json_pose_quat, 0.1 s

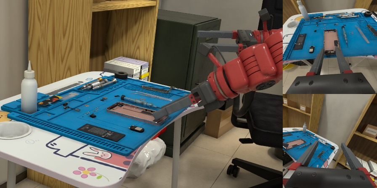R 526 -322 158, 91 41 -7, 42 -88 21, 80. L 515 -56 30, 80 2 -60, 2 -100 0, 37. Camera 220 717 337, 39 -86 -31, -89 -44 10
{"right": {"position": [0.526, -0.322, 0.158], "rotation": [0.072, -0.695, -0.230, -0.678], "gripper": 0.080}, "left": {"position": [0.515, -0.056, 0.030], "rotation": [0.005, -0.894, -0.009, -0.448], "gripper": 0.037}}

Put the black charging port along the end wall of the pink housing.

{"left": {"position": [0.514, -0.055, 0.030], "rotation": [0.005, -0.894, -0.010, -0.448], "gripper": 0.031}}
